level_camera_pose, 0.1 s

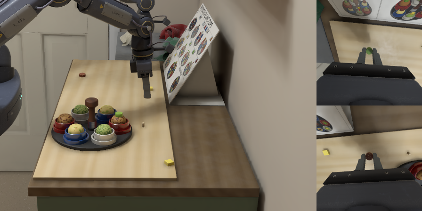R -16 617 1549, 12 99 1, 4 0 -100, 23. L -38 619 1918, 0 100 0, 4 0 -100, 19. Base. Camera 682, 1 39 92, 100 -3 0
R496654637512599501504500400023 L491655730500600500504500400019 B500500500

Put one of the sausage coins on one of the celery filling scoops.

R493651624512599501504500400020 L485652716500600500504500400019
